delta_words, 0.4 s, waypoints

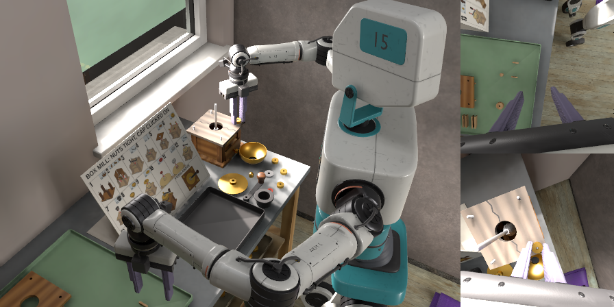R 31 1084 1462, 0 100 0, 87 0 50, 23. L -174 987 673, 0 100 0, 96 0 -27, 64. Base. Camera 1215, 0 65 76, 100 0 0

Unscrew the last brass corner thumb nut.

R left 2 ccw 56 close 23 L near 1 B500500500
